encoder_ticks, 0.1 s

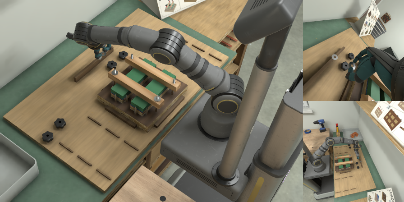R joints -30 46 -23 71 -21 75 110, 556 29 113, 1 0 -100, 0 -100 0, 10, tips 15 24 91, 14 55 91, 5 37 56. Torso joints 495. Base. Camera -244 928 1326, 34 -53 -78, -80 -59 6
1708,2567,1786,2860,1814,2897,3295,10,15,24,91,14,55,91,5,37,56,495,0,0,2048

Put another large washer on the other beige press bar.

1663,2393,1752,3064,1766,2866,3302,7,15,26,89,15,53,90,5,37,57,495,0,0,2048
